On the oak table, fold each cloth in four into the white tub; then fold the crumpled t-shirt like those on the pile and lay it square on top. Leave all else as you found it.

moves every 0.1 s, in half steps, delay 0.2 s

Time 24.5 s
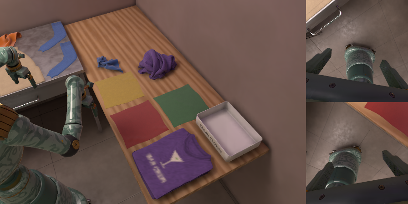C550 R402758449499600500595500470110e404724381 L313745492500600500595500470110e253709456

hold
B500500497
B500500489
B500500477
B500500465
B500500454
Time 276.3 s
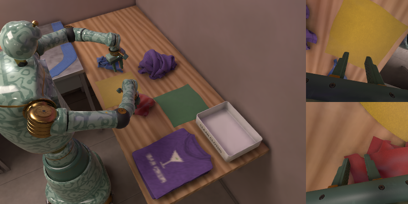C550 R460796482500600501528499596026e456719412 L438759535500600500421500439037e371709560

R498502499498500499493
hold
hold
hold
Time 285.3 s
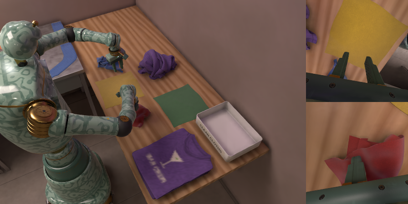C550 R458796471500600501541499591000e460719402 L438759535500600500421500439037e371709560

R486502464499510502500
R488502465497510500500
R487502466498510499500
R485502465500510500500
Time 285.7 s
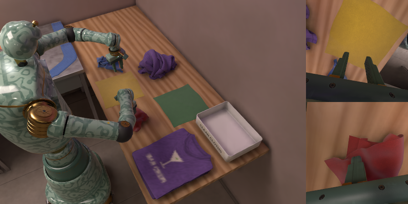C550 R455796463500600501547499588000e461719395 L438759535500600500421500439037e371709560

R485502465499510502500
R486502464499510502500
R488502465500510500500
R487502466500510500500
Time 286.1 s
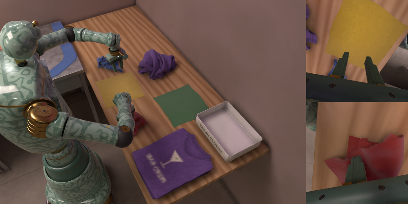C550 R453796456500600500554500584000e462719388 L438759535500600500421500439037e371709560

R485502465499510502500
R486502464499510502500
R488502465500510500500
R487502466500510500500
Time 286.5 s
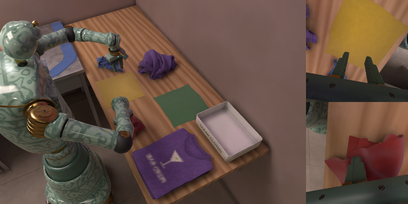C550 R450796450500600500559500581000e462718381 L438759535500600500421500439037e371709560

R485502465500510500500
R487502466498510499500
R492502480
R497504493499502502500
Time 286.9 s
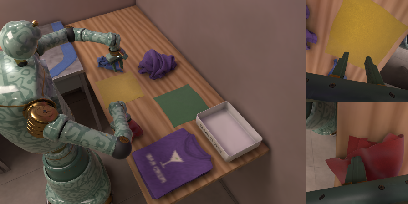C550 R447796442501600501566499575000e461718374 L438759535500600500421500439037e371709560

hold
R498502499
R498500499500500500507
R497488498502504497500
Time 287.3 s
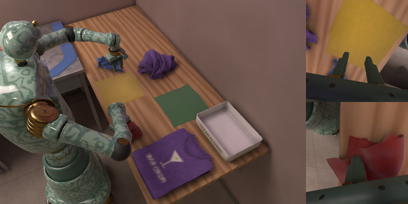C550 R447796440500600500567500574000e461718372 L438759535500600500421500439037e371709560

R497474498504508491506
R495464497505512489500
R492466497508510489505
R490478490513504485500
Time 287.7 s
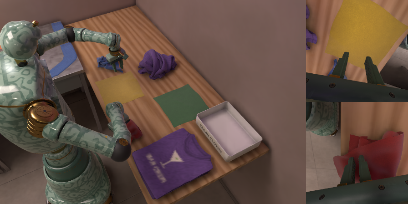C550 R446792440504600502570495571010e461717371 L439759535500600500421500439037e371709560

R485490482521498481505
R481494479525494478500
R481494479525492478504
R482494480523492477500
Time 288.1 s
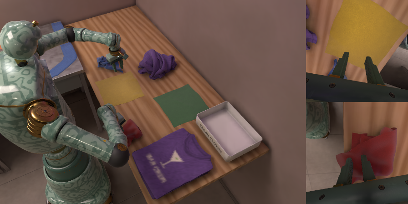C550 R444788438514598511571482568020e459716365 L439759535500600500421500439037e371709560

R481494479523492477505
R481492479526492477500
R482492477526492477505e465502446
R479492478526492477500e465500449
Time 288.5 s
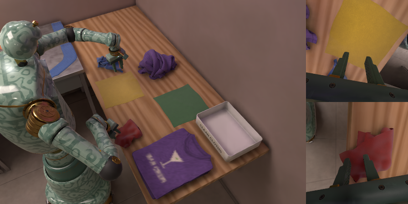C550 R440787433530590532561456566029e453719353 L438759535500600500421500439037e371709560

R481494479526494477500
R484508481526496477500
R485522482526498477500
R485530482526498477500
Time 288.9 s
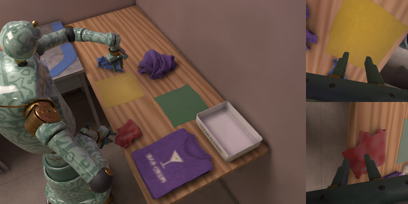C550 R436785429542576549550435558034e445719342 L438759535500600500421500439037e371709560

R485532482526498477500
R484532481527498475500
R483528483526498477500
R488516489518498485500
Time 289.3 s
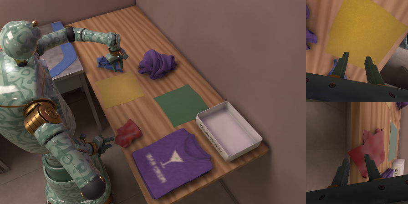C550 R433792425553558562537419544034e438724337 L438759535500600500421500439037e371709560

hold
hold
hold
hold
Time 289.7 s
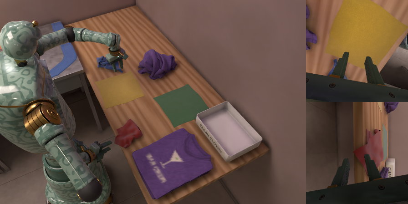C550 R431795423557547568530412536034e434728337 L438759535500600500421500439037e371709560

R509502511
R519504521500500500497
R523504526
R522504525e515506520
R522504525
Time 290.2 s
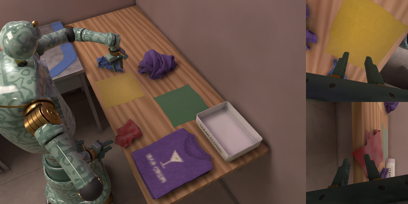C550 R433796425557546568530411536031e435729338 L438759535500600500421500439037e371709560

R521504522
R512502514
hold
hold
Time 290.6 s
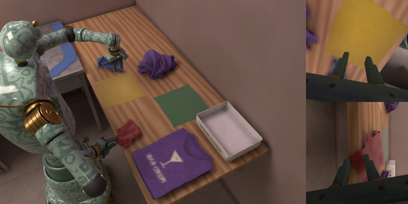C550 R438797430557547568530411536031e438730342 L438759535500600500421500439037e371709560

hold
hold
hold
R497500500
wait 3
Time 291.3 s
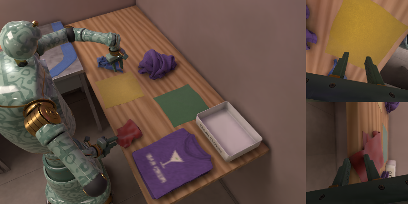C550 R438797431557547568530412536031e438730342 L438759535500600500421500439037e371709560

R500498500500502500489
hold
R497500500500500500500
hold
R500500500500500500490
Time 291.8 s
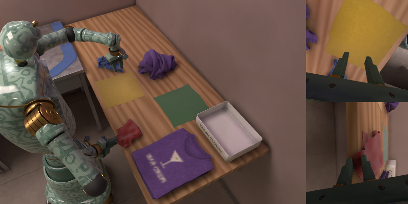C550 R438797431557547567530412536020e438730342 L438759535500600500421500439037e371709560

hold
R500498500
hold
R498498499500500500495
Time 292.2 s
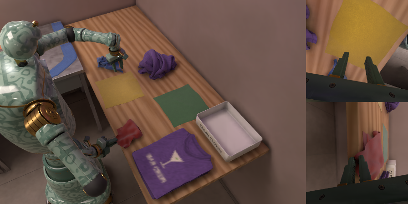C550 R438797431557547568530412536010e438731342 L438759535500600500421500439037e371709560

R498500499500500500495
R501504498
hold
hold
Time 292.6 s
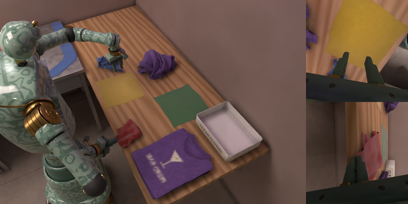C550 R438796431557546568529411535003e438730342 L438759535500600500421500439037e371709560

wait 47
R514486508489500509500
R526468518481500516500
R537454528477502518500
R532454527479502519500e538462515
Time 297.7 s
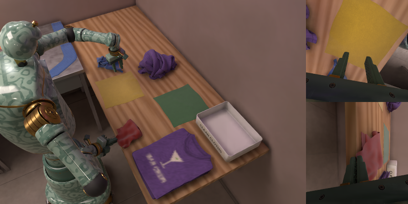C550 R439794432555551566533414540002e438729342 L438758535500600500421500439037e371709560

R530452526487506522500
R532450527492510526500
R534450529495512528500
R535450530498512528500
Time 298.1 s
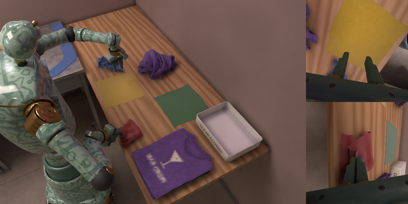C550 R446785438548567557546426548002e446721344 L438759535500600500421500439037e371709560

R535450530498514528500
R534448529496514527500
R534448529496514527500
R534450529498514528500e531454532
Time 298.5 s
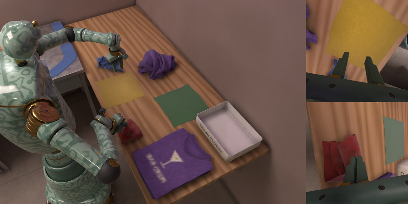C550 R454774444538577551564438545002e452714348 L438759535500600500421500439037e371709560

R534448531498512528500
R533446530496512527500
R528442530499508522500
R525440530502504514500
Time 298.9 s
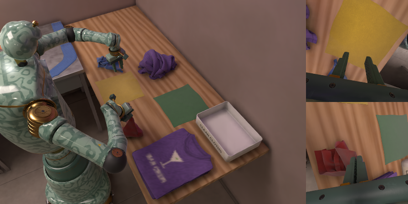C550 R460765449529584547577451540002e459705354 L438759535500600500421500439037e371709560

R524438529506502509500
R524438529506502509500
R525436530506502509500
R525438530505502511500
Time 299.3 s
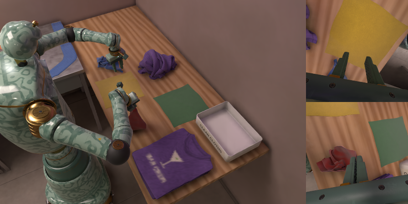C550 R467751457520586547584460536002e462698359 L438759535500600500421500439037e371709560

R525436530505502511500
R527438528504504508500
R525438530504504508500
R522438528506502509500
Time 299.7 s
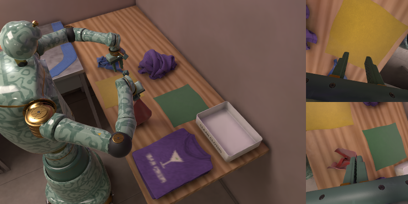C550 R473738463515586549588466534002e464692363 L438759535500600500421500439037e371709560

R516434523505500506500
R509432519505500503500
R503432517506500502500
R502430514506500502500
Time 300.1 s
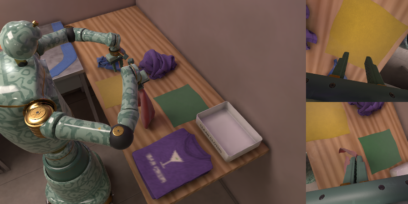C550 R477726468511585552590469531002e466686368 L439759535500600500421500439037e371709560

R502430514505500503500
R504432515505500503500
R503432517506500502500
R502436514506500502500
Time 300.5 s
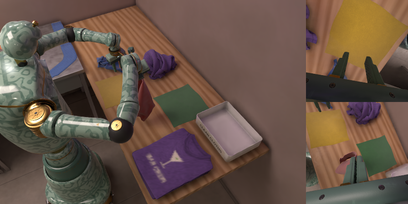C550 R478710472509583555590470530002e466680370 L438759535500600500421500439037e371709560

R501458508
R500484503502500501500
hold
hold
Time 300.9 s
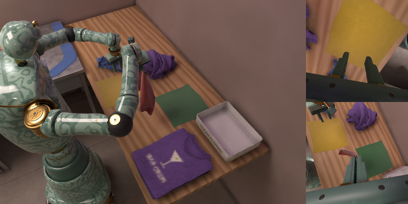C550 R479700474508581557591470529002e466675373 L438759535500600500421500439037e371709560

hold
hold
hold
hold
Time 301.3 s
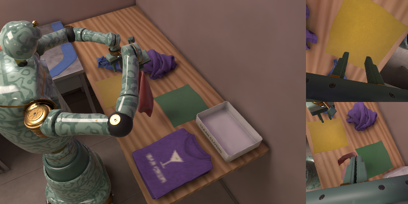C550 R479700474508581558591470529002e466675374 L438759535500600500421500439037e371709560

hold
hold
hold
hold
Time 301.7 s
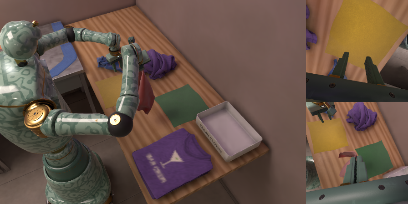C550 R479700474508581558591470529002e466675373 L438759535500600500421500439037e371709560

hold
hold
hold
hold
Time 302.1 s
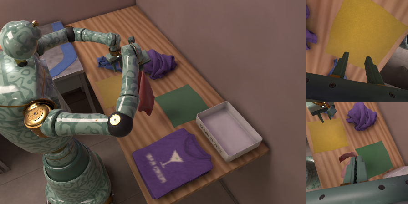C550 R479700474508581558591470529002e466675373 L438759535500600500421500439037e371709560

L506494485490502490500
L513490470481504482500
L514488466477504477500
L514488466478504475500
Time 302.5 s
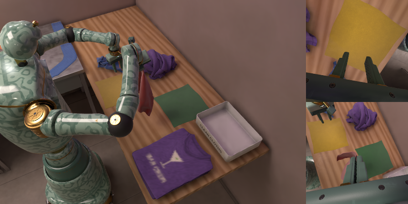C550 R479700474508581558591470529002e466675373 L439758533504600495421501439037e370710561

L515486464478506475500
L515486464477506477500
L517486465476504476500e475534494
L516484467476504476503
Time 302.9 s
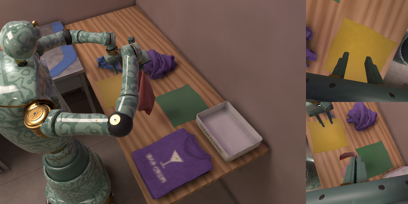C550 R479700474508581558591470529002e466675373 L443755526521596479419505442037e365714561

L514484466477506477500
L514484466478506475500
L515484464478504475500
L513484468479504478500
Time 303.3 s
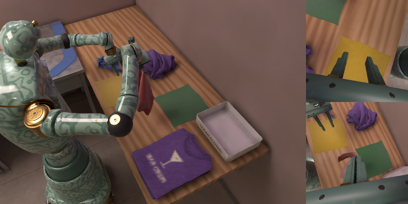C550 R479700474508581558591470529002e466675373 L446752519535586463418509443040e360721560

L507488480486502485500
hold
hold
hold
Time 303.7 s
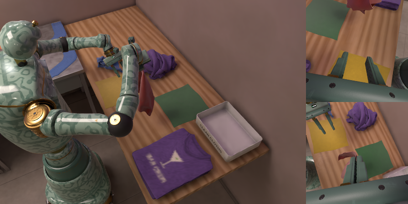C550 R479700474508581558591470529002e466675373 L448750513545576453418514444040e357726559

hold
hold
hold
hold
